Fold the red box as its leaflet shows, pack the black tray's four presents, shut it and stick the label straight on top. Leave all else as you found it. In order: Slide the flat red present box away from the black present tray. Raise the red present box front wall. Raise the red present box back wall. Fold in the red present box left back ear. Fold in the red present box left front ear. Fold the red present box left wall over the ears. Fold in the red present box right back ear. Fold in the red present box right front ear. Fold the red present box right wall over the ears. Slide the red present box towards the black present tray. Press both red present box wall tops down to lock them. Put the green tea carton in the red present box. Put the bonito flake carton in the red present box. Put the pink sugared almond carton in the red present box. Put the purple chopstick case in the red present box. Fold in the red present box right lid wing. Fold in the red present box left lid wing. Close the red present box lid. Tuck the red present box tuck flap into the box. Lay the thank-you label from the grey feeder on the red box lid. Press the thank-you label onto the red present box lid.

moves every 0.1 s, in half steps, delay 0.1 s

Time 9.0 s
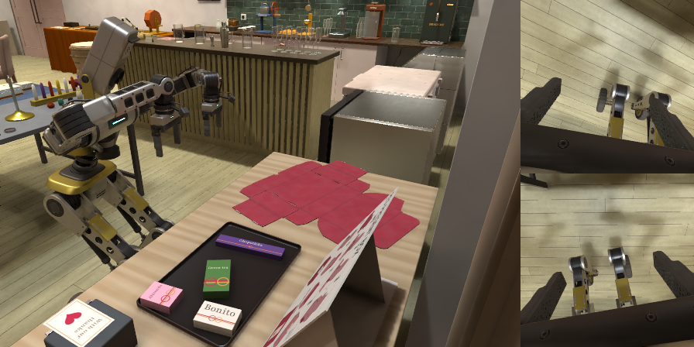C527 R422626545500600500471500404110e375583492 L450641630500600500470500404110e423598696

hold
R500496500 L500496500
R500482500e500482500 L500482500e500482500
R500464500e500464500 L500464500e500464500
R500452500e500454500 L500452500e500454500
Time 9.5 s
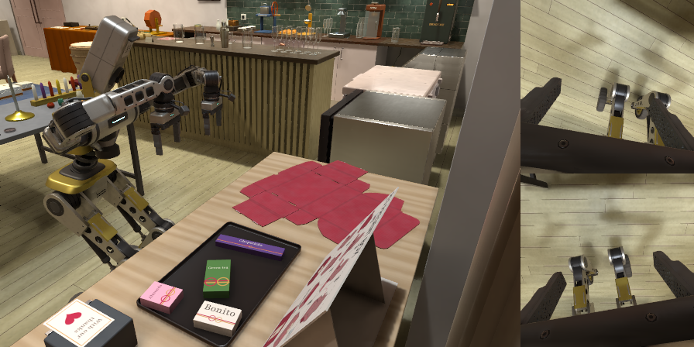C527 R422622545500600500471500404110e375579492 L450637630500600500471500404110e423594696

R500446500e500452502 L500446500e500454498
R500450500e500454502 L500450500e500454498
R500456500e500458500 L500458500e500458500
R500460500e500460500 L500460500e500458500
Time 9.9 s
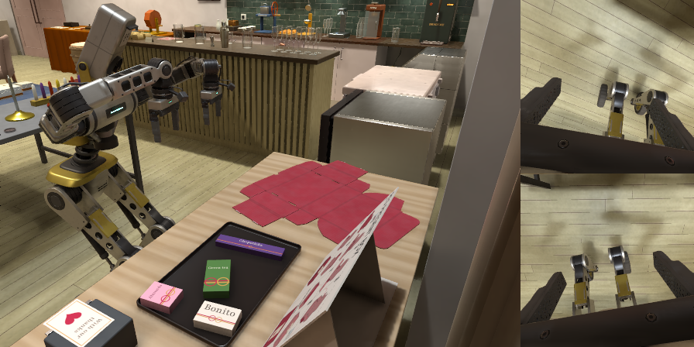C527 R422611545500600500471500404110e375570492 L450626630500600500470500404110e423584696

R500462500e500460500 L500462500e500460500
R500472500e500464498 L500472500e500464502
Re500480498 Le502480504
R500500500
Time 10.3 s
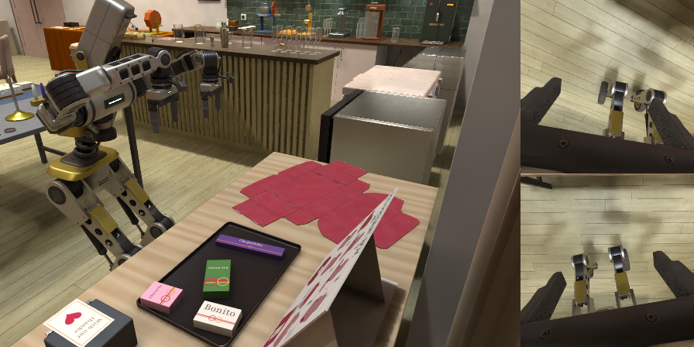C527 R422605545500600500471500404110e375563492 L450620630500600500470500404110e423577696

hold
L500498500
hold
B500500501
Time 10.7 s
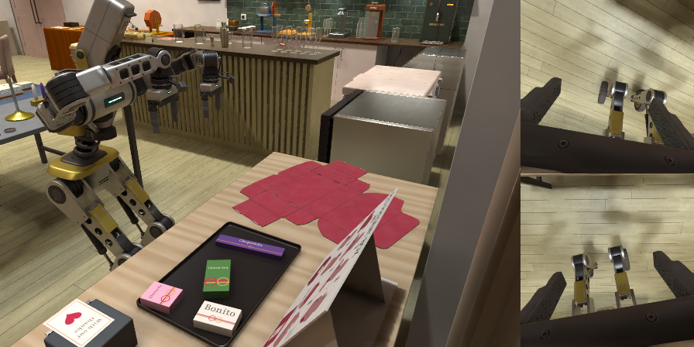C527 R422606545500600500471500404110e375563492 L450621630500600500471500404110e423578696

B503500507
B508500519
B513500532
R502500502 B518501544
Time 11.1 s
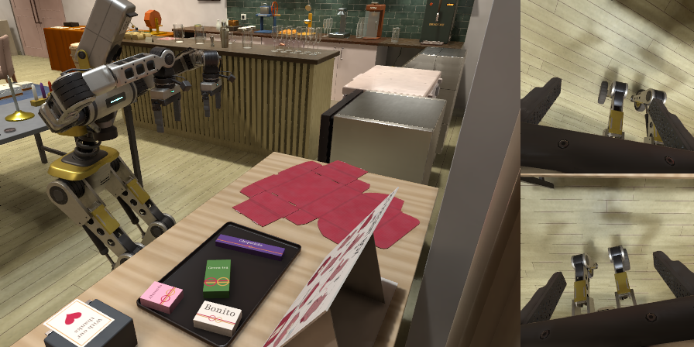C527 R430606550500600500477500403110e384563493 L452620637500600500477500403110e420577699

L500500502 B522501554
R502500502 B526502563
L500500502 B528502570
B530502574
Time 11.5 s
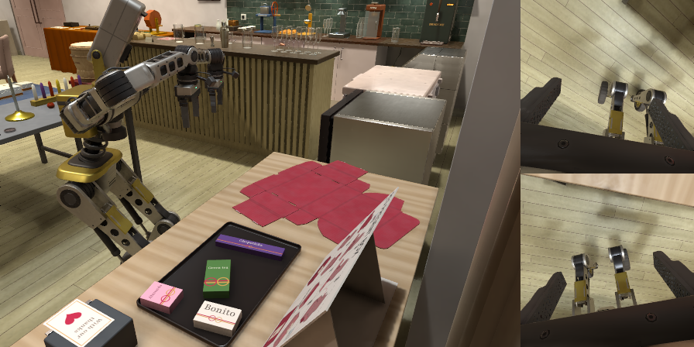C527 R446606563500600500493500400110e413563501 L454620653500600500493500400110e412578711

R500500502 B531502577
B531502578
B531502576
B529502572
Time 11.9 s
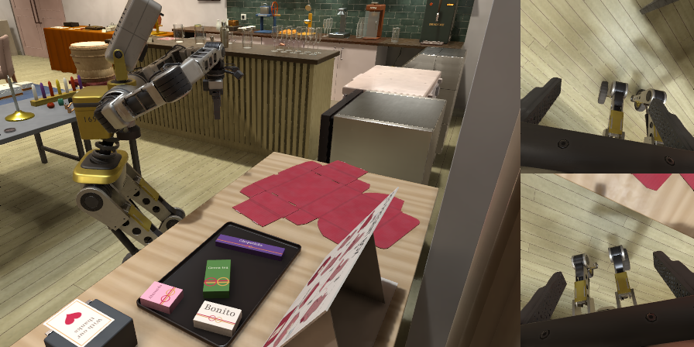C527 R465606587500600500516500401110e447563518 L452620675500600500516500401110e398578722

B527502566
B523501558
B519501548
B515501537
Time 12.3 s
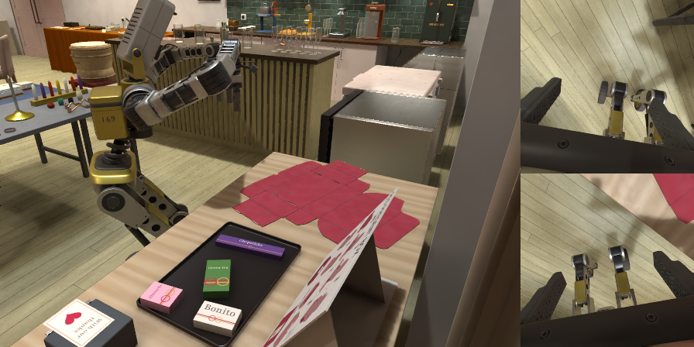C527 R476606607500600500533500406110e470563536 L447620692500600500533500406110e386578728

R500500498 B510500525
R500500498 L500500498 B505500512
L502498496 B502500500
B503500488
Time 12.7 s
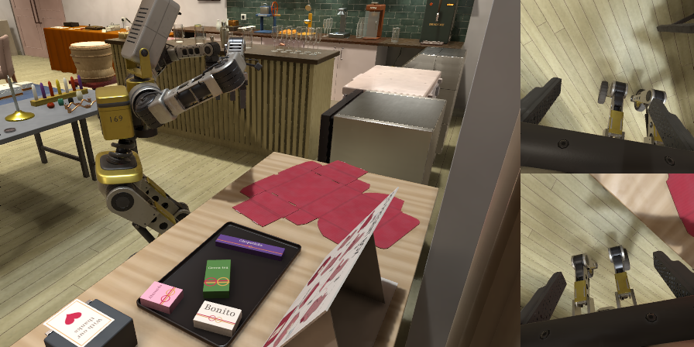C527 R478606612500600500537500407110e475563541 L446620696500600500537500407110e383577730

R500500498 B507500477
B511500467
R502500498 B515499457
B518499448
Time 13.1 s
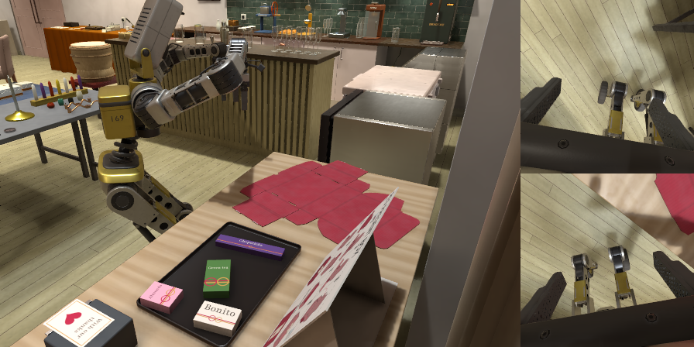C527 R483606602500600500527500404110e473563534 L461620690500600500527500404110e398577730

L502500498 B520499440
B522499433
B524498427
R500500498 B525498423
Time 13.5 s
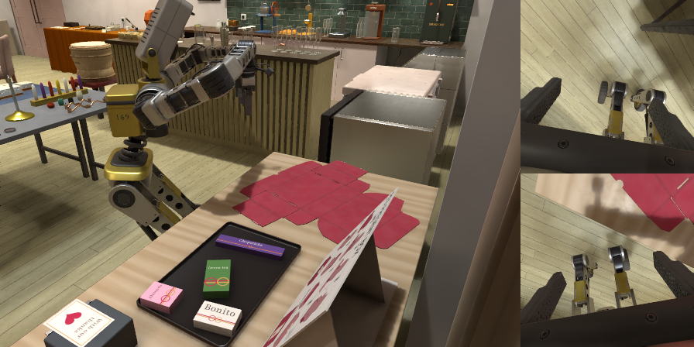C527 R490606584500600500507500400110e467563519 L486620673500600500507500400110e432577726

B526498421
L500500498 B526498419
B526498419
B526498421
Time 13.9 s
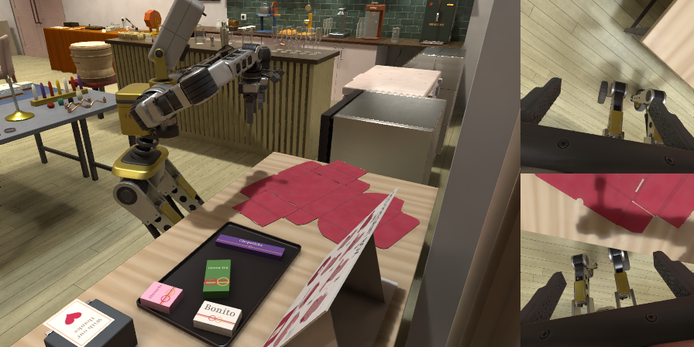C527 R493606560500600500483500401110e455563503 L511620648500600500483500401110e471577712

B525498424
B523499428
B521499434
B519499441
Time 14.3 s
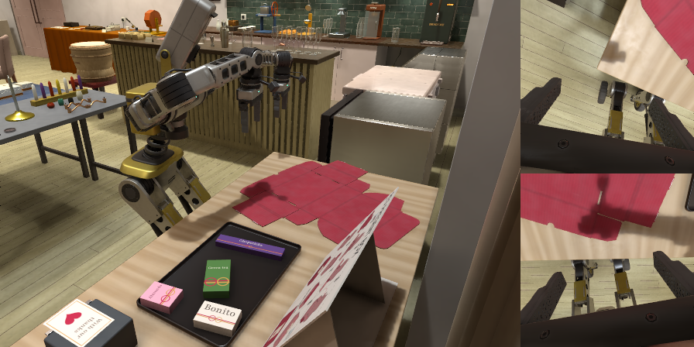C527 R492606542500600500465500406110e441563492 L525620625500600500465500406110e502577692

L500500502 B517499449
B514499459
R500500502 B510500469
B507500479
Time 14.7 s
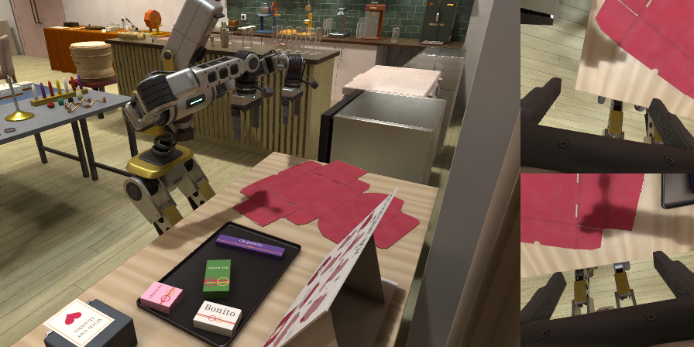C527 R489606529500600500453500412110e433563486 L533620607500600500452500412110e518577678

L500500502 B503500489
R502500502 L500500504
hold
hold
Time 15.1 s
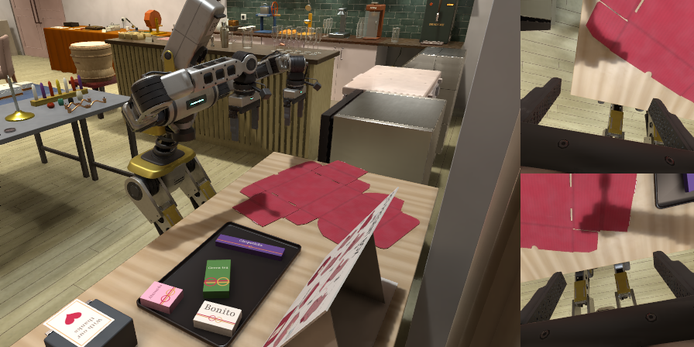C527 R488606528500600500452500413110e431563486 L533620606500600500451500413110e520578676

L500500498
hold
hold
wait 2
R502502504502502500500
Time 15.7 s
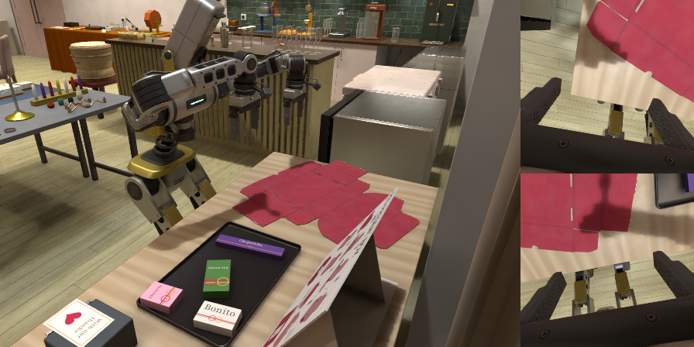C527 R488606528500600500451500413110e431563486 L533620606500600500451500413110e520578676

R504504510506506498500
R506504516510510498500
R507506522512514498500
R511506528516518498500
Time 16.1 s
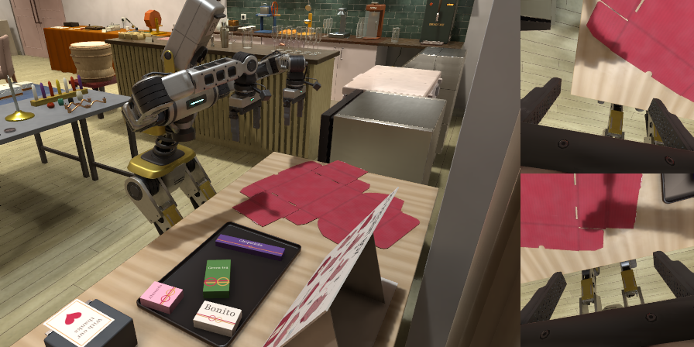C527 R489607531502600506446506416110e432564485 L533620606500600500451500413110e520578676

R513506534520522497500
R515506540524526497500
R515506546526530497500
R517504550530534499500
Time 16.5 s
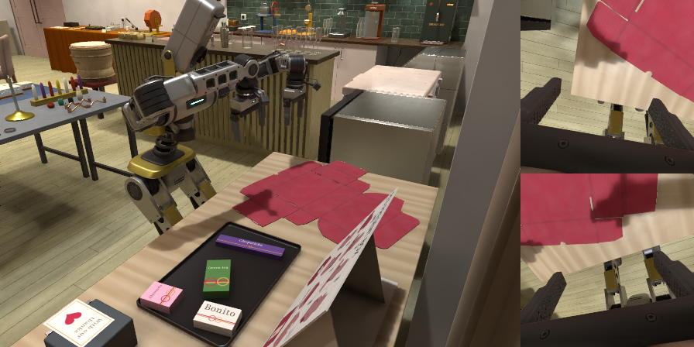C527 R493608541507597524429522433110e433566484 L533620606500600500451500413110e520578676

R519500554536536503500e508528492
R521496557540540505500e510532492
R522490559542544509500e508530492
R522484561546548513500
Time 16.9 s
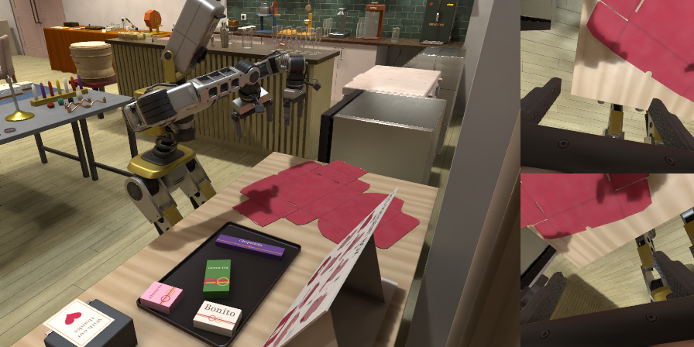C527 R497607553513586549412532466110e435572483 L533620606500600500451500413110e520578676

R524478561552550519500
R526470559557552525500e504532492
R527464555559552531500e506538492
R529458549563552536500e506542492
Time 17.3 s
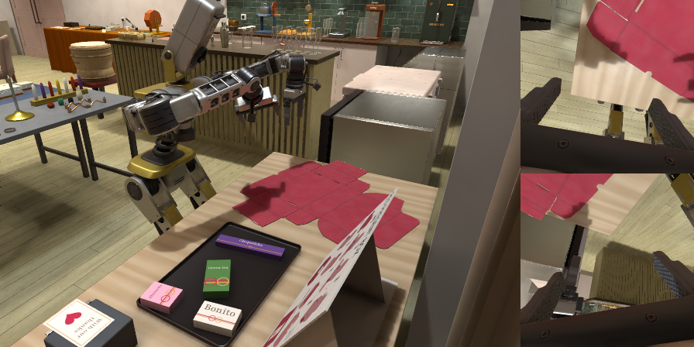C527 R503600566522564574402517514110e436579481 L533620606500600500451500413110e520578676

R531452543567552540500e502538492
R533446535571550546500e500538492
R537440523573548552500e502542494
R540438511577546558500e500544494
